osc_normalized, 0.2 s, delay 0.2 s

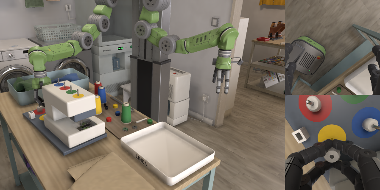R 614 -102 874, 0 0 -100, -88 48 0, 0, tips 19 -6 145, 18 5 145, -18 3 144, -18 -3 144. L 47 587 998, 0 0 -100, 84 55 0, 126, tips 18 74 147, 18 -74 147, -18 -74 147, -18 74 147. Base. Camera 1152 1040 1422, -70 -60 -39, -66 75 1

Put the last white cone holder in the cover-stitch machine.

[0.000, 0.000, 0.000, 0.000, 0.000, 0.000, 1.00, 0.000, 0.000, 0.000, 0.000, 0.000, 0.000, 0.000, 0.000, 0.000, 0.000, 0.000, 0.000, 0.000, 0.000, 0.000, 0.000, 0.000, 0.000, -1.00, 0.000, 0.000, 0.000, 0.000, 0.000, 0.000, 0.000, 0.000, 0.000, 0.000, 0.000, 0.000, 0.000, 0.000, 0.000]
